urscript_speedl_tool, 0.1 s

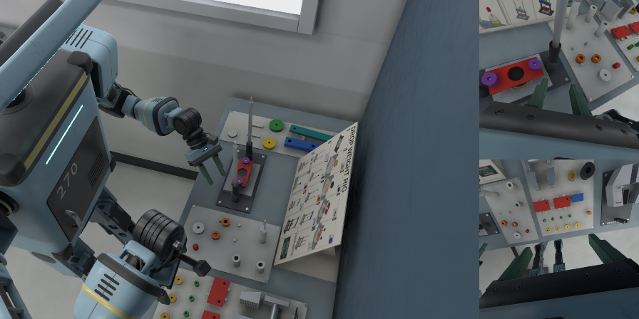R -143 870 307, 0 100 0, -22 0 -98, 110. L -72 1103 718, 43 74 -52, -77 0 -64, 42. Base. Camera 1182, 0 81 58, 100 -1 0

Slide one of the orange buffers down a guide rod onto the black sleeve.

speedl(in_tool([0.000, 0.000, 0.000, 0.00, 0.00, 0.00]), a=5) # right
rq_move(0) # right
speedl(in_tool([0.099, 0.143, 0.153, 0.07, 0.00, -0.07]), a=5) # left
rq_move(158) # left
set_base([0.000, 0.000, 0.00])
